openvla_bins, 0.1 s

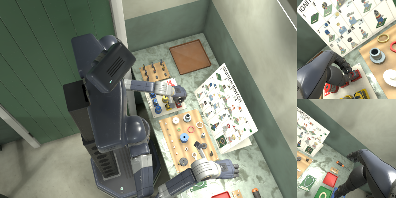R 300 302 1396, 2 44 90, 96 -27 11, 96, tips 15 -12 123, 21 106 124, 4 106 125, -13 107 122, -28 104 102. L 182 10 1957, 3 43 90, -94 32 -12, 3, tips 14 -36 124, 24 -53 126, 6 -55 125, -10 -43 56, -22 -42 50. Base. Camera 1838, -2 -44 -90

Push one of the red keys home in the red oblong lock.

128 128 128 128 128 128 255 128 128 128 128 128 128 128 128 128 128 128 128 128 128 128 128 128 128 128 128 128 21 128 129 128 128 127 128 128 127 128 128 128 128 128 128 128 128 128 128
